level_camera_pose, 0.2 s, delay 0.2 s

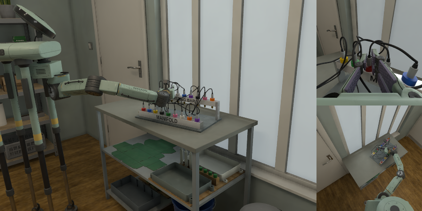R 67 355 1602, 26 0 97, 97 -2 -26, 11. Base. Camera 1313, -1 27 96, 100 4 0
R517589650526500597597498474011 B500500500

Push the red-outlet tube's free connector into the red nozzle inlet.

R516588651526500597597498474024
